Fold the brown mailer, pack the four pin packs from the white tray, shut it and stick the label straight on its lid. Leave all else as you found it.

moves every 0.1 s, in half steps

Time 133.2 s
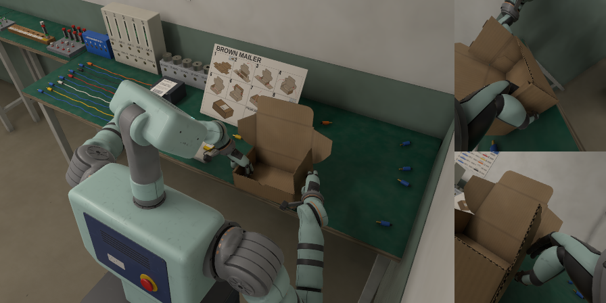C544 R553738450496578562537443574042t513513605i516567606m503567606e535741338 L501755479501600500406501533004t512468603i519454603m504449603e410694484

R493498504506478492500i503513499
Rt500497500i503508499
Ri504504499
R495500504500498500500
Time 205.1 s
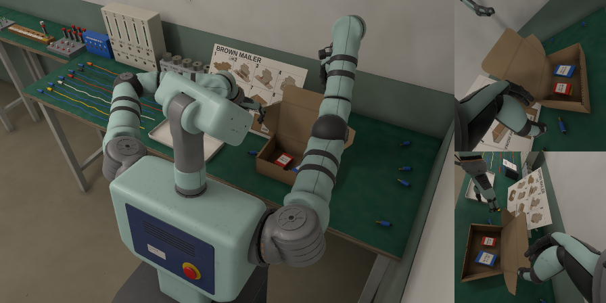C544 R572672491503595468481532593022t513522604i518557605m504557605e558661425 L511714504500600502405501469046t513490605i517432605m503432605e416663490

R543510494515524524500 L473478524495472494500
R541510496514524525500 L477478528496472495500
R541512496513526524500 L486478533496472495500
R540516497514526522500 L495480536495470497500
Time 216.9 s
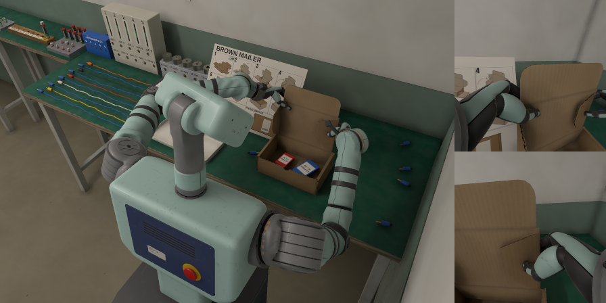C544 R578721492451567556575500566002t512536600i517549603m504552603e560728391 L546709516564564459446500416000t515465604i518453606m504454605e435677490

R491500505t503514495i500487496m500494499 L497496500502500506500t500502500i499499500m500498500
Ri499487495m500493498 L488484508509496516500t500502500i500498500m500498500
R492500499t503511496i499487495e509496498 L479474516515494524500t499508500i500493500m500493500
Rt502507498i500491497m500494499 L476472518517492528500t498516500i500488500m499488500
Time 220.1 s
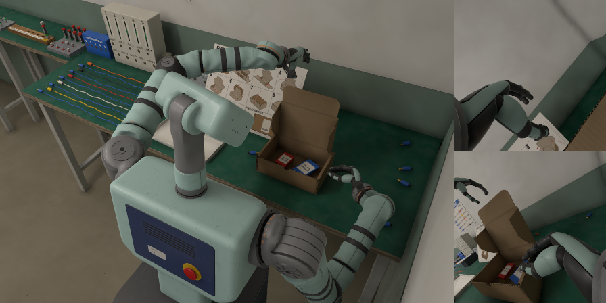C544 R573731456418525552554500584004t513531604i518548605m504548605e550744360 L556675523531589532437545436056t513495604i518427606m503427605e454648484

R449526536i500501500e500500497 L565512459
R448522538e502498499 L564522458
R456516528e498500504 L548542464
R468510518 L527558474
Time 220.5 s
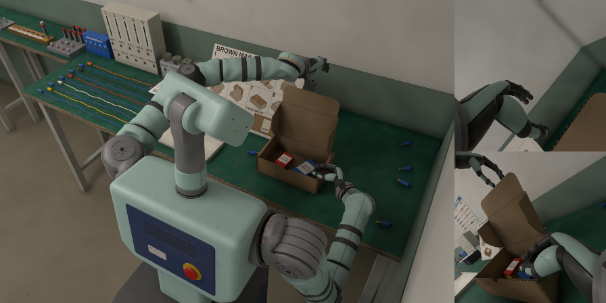C544 R563737464418524552553500585006t513530604i518548605m504549605e550744360 L570681515531589532437545436056t513495604i518427606m503427605e467652478

R479504510 L512544484
L500516494
hold
hold
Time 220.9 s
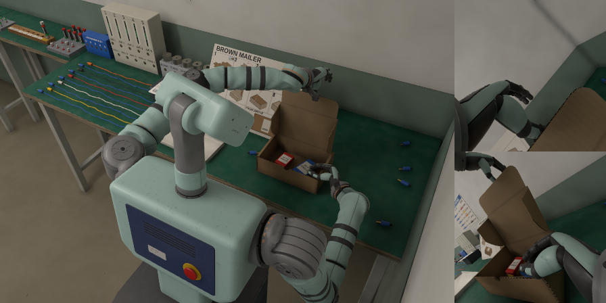C544 R560738465418524552554500584006t513530604i518548605m504549605e548744360 L572687513531589533438545436055t513495604i518427606m503427605e469655478

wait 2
L496496501
L494496502
Rm499499501
hold
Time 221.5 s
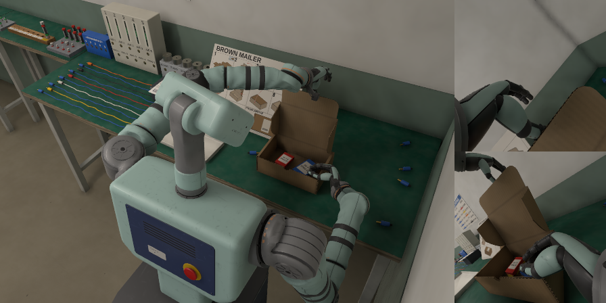C544 R561738465418524552554500584006t513530604i518548605m503549606e548744360 L572687513532589533438545436055t513495604i518427606m503427605e468655478

hold
hold
Rm500499499 L482500473498500501500
R497500500e511498498 L467502447495498504500
Re513496497 L460500439495498504500e474482512
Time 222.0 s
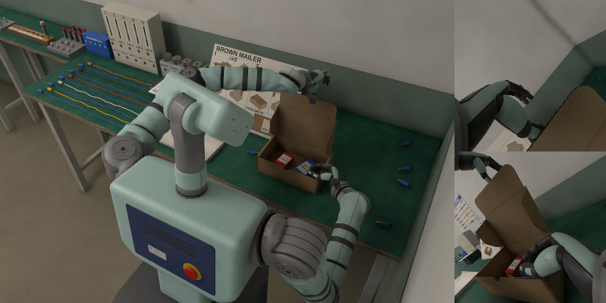C544 R561738465418524552554500584006t513530604i518548605m503548605e549744360 L568688508530590532437544435055t513495604i518427606m503427605e465654480

L460502439494500505500e474478510
L459512435489500509500
L458524430486500512500
L456532432486500515500
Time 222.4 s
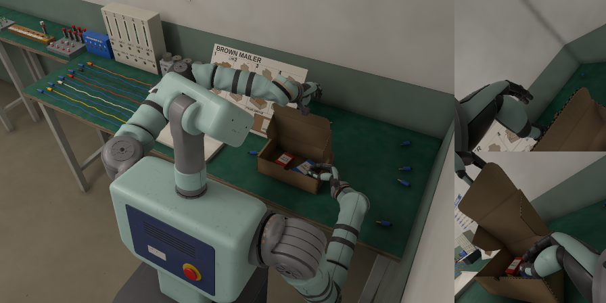C544 R561738465418524552554500584006t513530604i518548605m503548605e550744359 L559691494525593526435536433055t513494604i518427606m503427605e460651482

L459538435483500517500
Rm500500499 L467542447480500520500t499502501
L474544459480500520500
Rm500501500 L482546470482500519500
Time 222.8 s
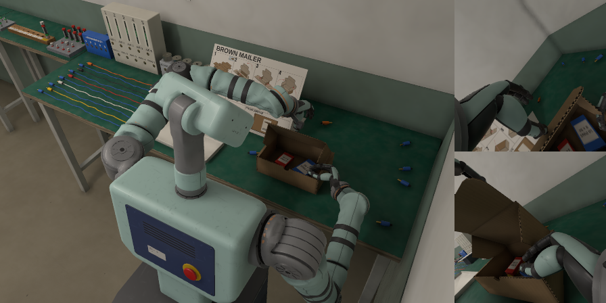C544 R560738465418524552554500584005t513530604i517547605m503548605e550744359 L553700483514598515432520430053t512492605i518427606m503427605e459651482

L490544482480500517500t500505500i500499500m500499500
Ri500502500 L495548494479500518500t500505499
L498550501482500519500i500501500m500501500
L498534501495500504500t500499499e509516498
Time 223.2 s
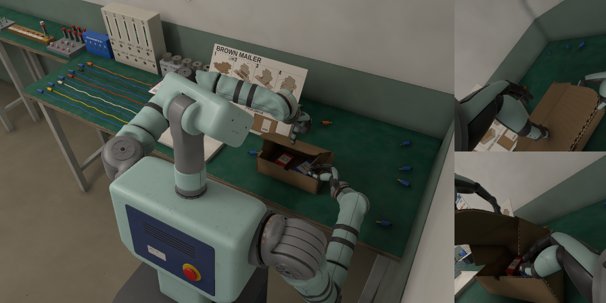C544 R560738465418525552553500584005t513530604i517547605m504549605e550744359 L551712479498600498431497428059t512497605i518426606m503426605e463656481

Ri501503501 L497516500512500489500t501496500i500502500m500502500
L496512498520500483500t501483500i500508499m500505499
L497514500520500480500t501474498i499515499m500509499
Ri502504502m499498500 L498514501520500480500t502468495i499519497m500511498
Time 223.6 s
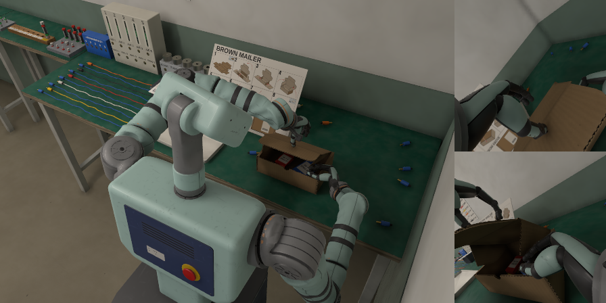C544 R560738465418525552553500585006t513530604i517547605m504550605e550743359 L550714479508599508431511428039t513485604i518435605m503432604e461657482

L497514500521500482500t500507501i500494501m500497501
L497508497521500482500t500522502i501488501
Ri501505501 L497506497518502481500t499522503i501494501m500500501
L495510494517502483500t499527501i500497499m500499500
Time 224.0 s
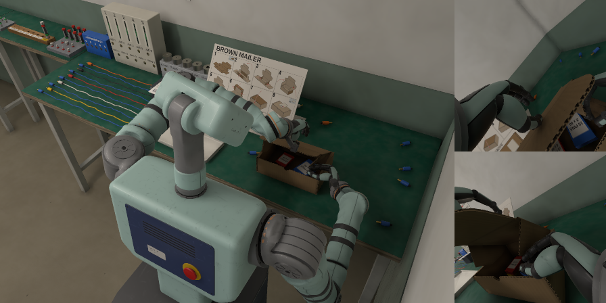C544 R560739465418526551553500585005t513530604i518547605m504549605e550743359 L551716480521595522434530431032t514477603i518432606m503431605e460661483

L492512494515500484500t498527501i500499500
Lt497529500m500498500
Ri502505501 Lt496526499
Ri501505501 Lt495523498
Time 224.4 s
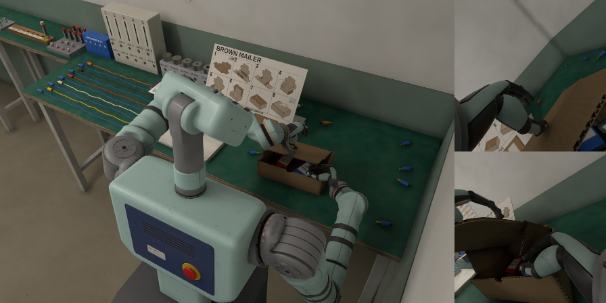C544 R559739466418526551553500585005t513530604i518548605m503548605e550744359 L550717480527592528436539433045t516489605i518431606m503431605e459664484

L498504494t494522497
Ri501506502 L498504494503502500500t493521497
hold
Lt492520497
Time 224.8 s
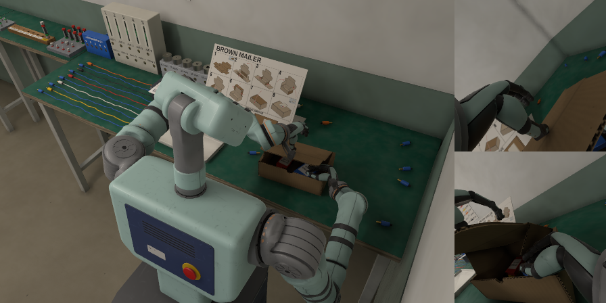C544 R560739466418525551553500585006t513530604i518550606m503548605e550744359 L550717480527592528436539434054t512498604i518431606m503431605e459664484

Lt496511497
Ri501503500 Lt498504498
Ri501502500 Lt499500498
Lt500497499
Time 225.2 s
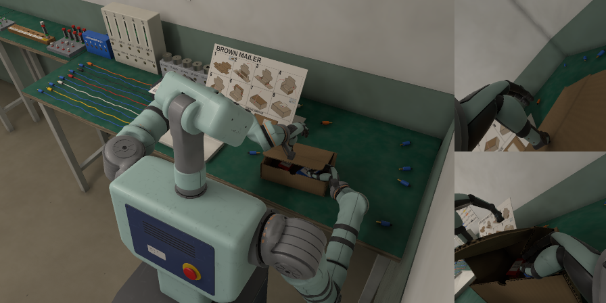C544 R560738465418525551553500585007t513530604i519551606m503548605e550744359 L550717480527592528436539434059t510502602i518431606m503431605e459664484

Ri500501500 Lt500496499
R502496499 Lt501497500
Ri500501500 Lt501498500
Ri500501500 Lt502499501
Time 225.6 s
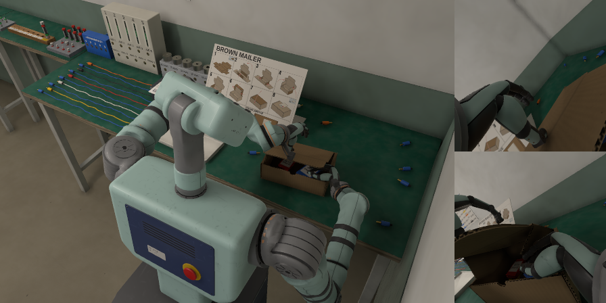C544 R560738465418524552553500585006t513530604i518550605m503548605e550743359 L550717480527592528436539434053t510497602i518431606m503431605e459664484

Ri500501500
Lt503499501
Ri499500501 L497494500t503499500
L500486503t503499500
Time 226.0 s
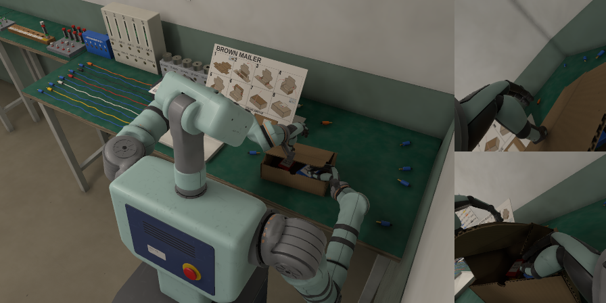C544 R560738465418524552554500584006t513530604i518550606m503548605e550743359 L550717480527592528436539434050t511494603i518431606m503431605e459664484

L504476505t502499500
L508468509t502499500e503478497
R503494495i500499499 L509460508500498500500t502503501i500495500m500495500e505474496
R518492481499496496500 L510456499500492500500e513474491
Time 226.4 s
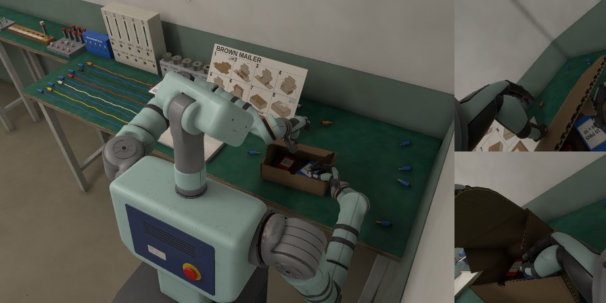C544 R561738465418524552554500584006t513530604i517550606m503548605e550744359 L552712482527592528436539434048t513492603i518431606m503431605e459660484

R532488470499494493500 L508456491500490500500
R537486470499496493500 L506464479500494500500m500499500
R539486471499496493500 L505472472502496499500t500501500
R537484473499494493500 L502474469
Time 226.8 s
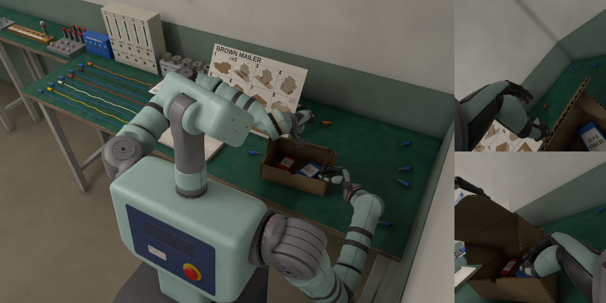C544 R568736459418529549551499586006t513530604i517548605m503548605e558741355 L554704479526592530440539431056t514495604i518426606m503426605e463655481

R537482476499494493500 L502476472502496499500t499500500
R537480476499494493500 L503482479
R531482478498496494500 L502488487502498499500
R515488490 Lt499501501
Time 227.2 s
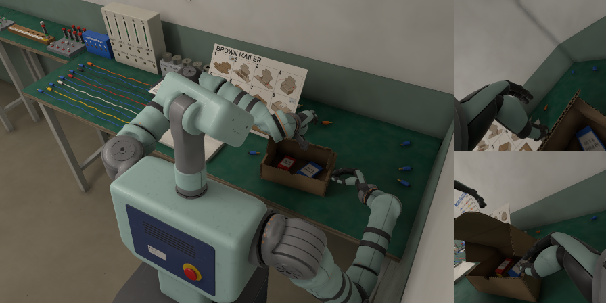C544 R577733453417534545547497588006t513530604i517549605m503548605e565737352 L555700473526591532442541430055t513494604i518426606m503426605e466653479

L496496498
hold
hold
hold
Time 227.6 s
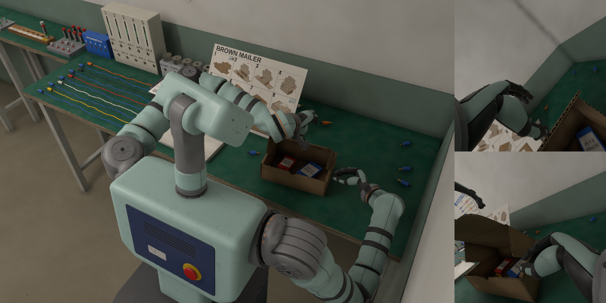C544 R578733453417534545547497588006t513530604i517549605m503548605e566737352 L555700473526591532442541430056t513495605i518426606m503426605e466653479

hold
L499498498
R497498500
Re494504508
hold
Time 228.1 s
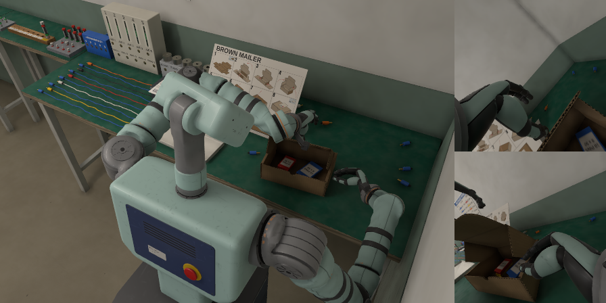C544 R578733453417534545547497588006t513530604i517549605m503548605e565737353 L555700473526591532442541430056t512495605i518426606m503426605e466653479

hold
R505496514500496494500t500498500i500502500m501502500 L498516489495502504500t500503500i500498500m500498500
R511496530499492487500t500492500i500507500m501508500 L499536477491506508500t501509499i500493500m500493500
R514496538498490486500t500487500i500513500m500513500 L496542474488504508500t501510499
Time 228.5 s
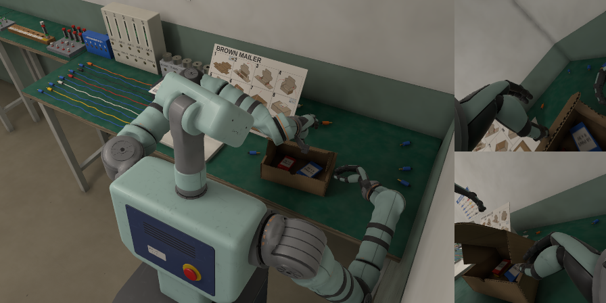C544 R579733456418538542544495590011t513528604i517551605m504551605e567736357 L555704471524593528439537430061t512497605i518423606m503424605e467655479

R516496537498490486500t500484500i500516500m500516500 L492542475488502508500t501509499
R515498535500490484500t500482500i500518500m500518500 L490542474489500509500e513516494
R513502534500490484500t500485500i500515500m500515500 L490544474489500509500t500504500e515516493
R515502532498492486500t500490500 L490546477491500508500
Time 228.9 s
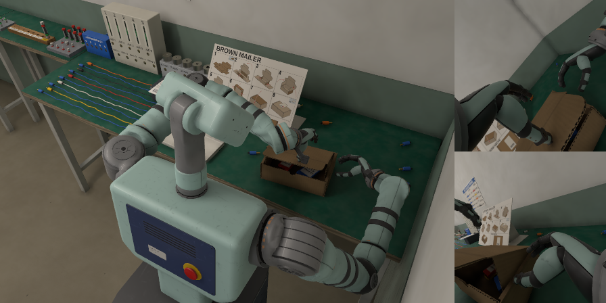C544 R583734464419547535535492593051t513508605i517572605m504571605e572731367 L554715465517596520437526427073t513505604i518419606m503420605e470659478

R516504534498492486500 L490548479491500508500
R515506535498492486500 L491548484489500509500t501500500
R513506534498492486500 L494548487489500509500
R513508534500490484500 L494546490489500509500t501499500
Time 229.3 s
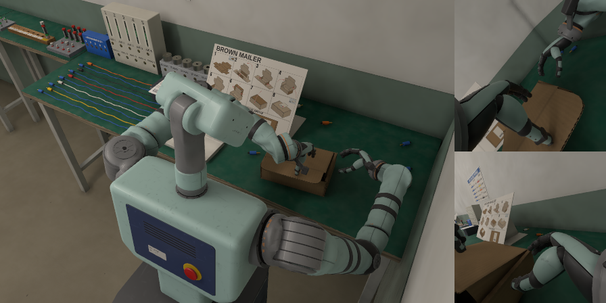C544 R587736471421554529529490595060t513503605i517575605m503575605e576724377 L553725462511598514435518426073t512505604i518419606m503420605e472665477

R510510533500490484500 L495544491490500506500t501499500
R506512534498492486500 L495538494491500505500t501498500
R502514533497492484500 L496530498494500505500t501500500i500498500m500498500
R492514531498492483500 L497522500
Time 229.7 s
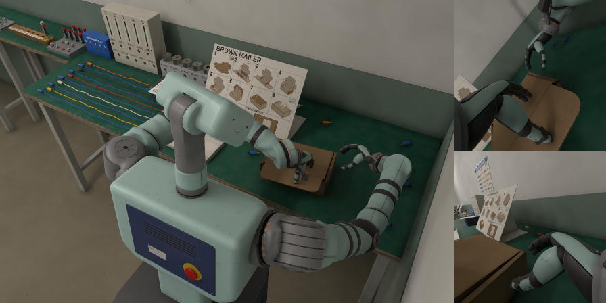C544 R590740479425563523520488597060t513503605i517575605m503575605e577717388 L552735460506600506434508425072t513504604i518419606m503419605e472671476

R484514527500492484500 L499514498502500499500t500501500
R479512516498492486500 L499508498509500492500
R474508504498490486500 L496504498515500487500
R479502497500490484500 L495504497517500486500t500499500
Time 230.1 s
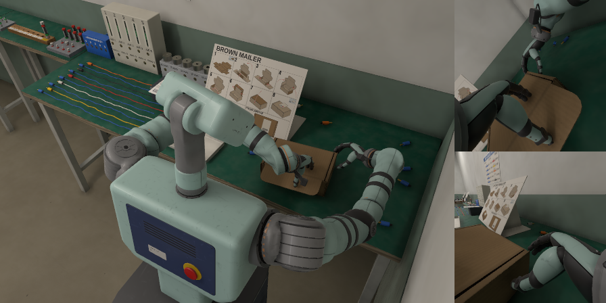C544 R586744483432572516510488599060t513503605i517575605m503575605e575715392 L552738460510599512435515426075t513505604i518417606m503418605e473674476

R485498495499492487500 L495506497517500486500t499498500i500501500m500501500e505510496
R492498497499496493500 L497506500518500484500
L496506501518500484500t500498500
L497506503518500484500
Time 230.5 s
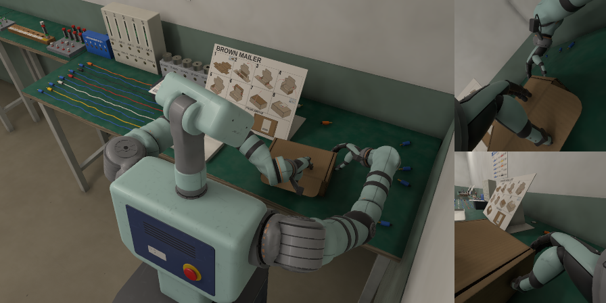C544 R585745483436576513506487599060t513503605i517575605m503575605e575716392 L552739460520595524437531428074t513505604i518418606m503418605e473676475

L497506503520500483500t500496501i500502500m500501500
L495506504518500484500t500492501m500502500
L497506505518500484500t500486502i500505501m500503500
L498504507518500484500t500481501i500508501m500505500
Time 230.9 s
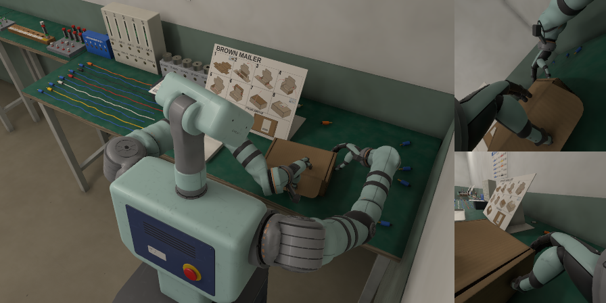C544 R585745483436576513506487599060t513503605i517575605m503575605e575716392 L552740461530589535442547433071t513504604i518421606m503420605e473681474

L498500507517500486500t500497500i500499499m500499500e502516493
L500500506511500491500i500496499m500498500
hold
Lt499503500
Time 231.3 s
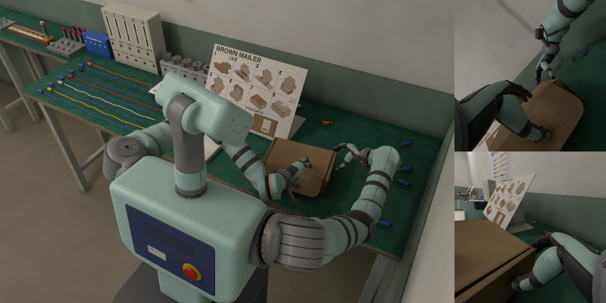C544 R585745483436576513506488599060t513503605i517576605m503575605e575715392 L552740462536584541445555437067t513500604i518420605m503420605e473683473

L497500503
L497500503503500497500i500501500m500501500
L497500500509498492500e495526497
L496500498514498488500e489546494
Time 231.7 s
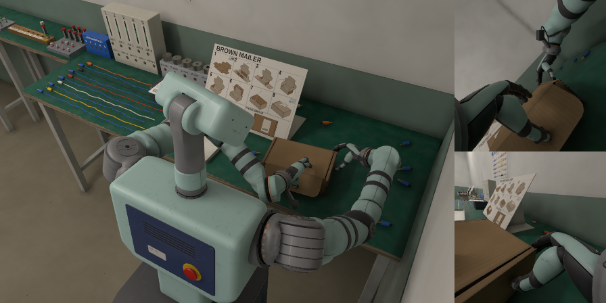C544 R585745483436576513506487599060t513503605i517576605m503575605e575715392 L552740462538581544447559439068t512501604i518421605m503421605e473686473

L497500505515498487500
L501496513515498487500t500498500i500501500m500501500e490530498
L502486514514500488500t500493501i500503500m500502500e486526502
Ri501499500 L503476516511500491500t500483502i500508501m500505500e484516506
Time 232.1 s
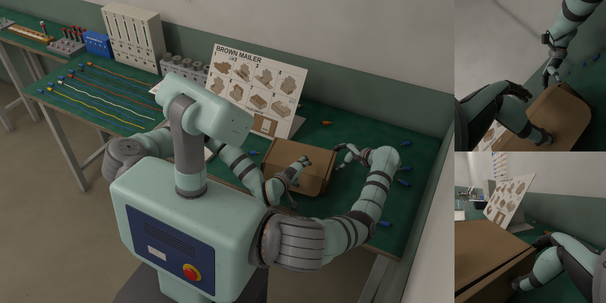C544 R585744483436576513506487599060t513503605i517576605m503575605e575716392 L553738463544574551452568444069t513504604i518423605m503422605e470693473

L503468519505500496500t500471500i499515500m500508499
L504462520498500501500t501470498i499515499m500508499
L507460520495500504500t501469494i500516498m500510499
Ri500497501 L507460520494500505500t499512500i501492500m500498501
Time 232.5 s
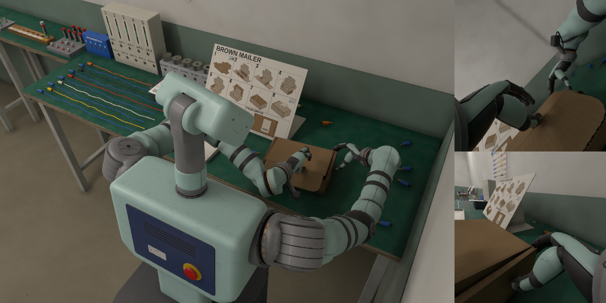C544 R585745483436576513506488599060t513503605i518577605m503575605e575716392 L555731467543576550451565442021t515471602i517441605m503433604e469689475

L506462519494500505500t498526501i501487500
L503470516495500504500t498521502i500496501m500503501e501466510
L502476511497500503500t498516499i500498500m500501500
L501482507t499512499i500498500m500499500
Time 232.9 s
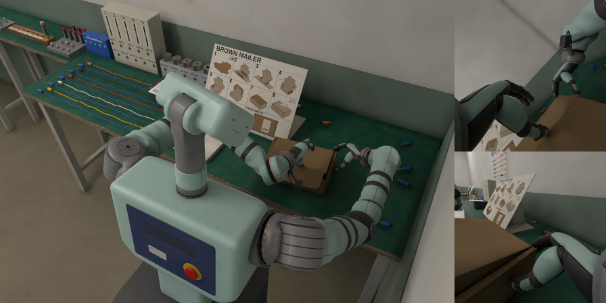C544 R585745483436576513506487599060t513503605i518576606m503575605e575716392 L556725471540579547449562440053t512497604i518431606m503431605e468683478

Ri500497500
L497496500t500504499
Lt500500499
Lt500498500
Ri500497500 L497498500498500501500t500502500i500494500m500494500
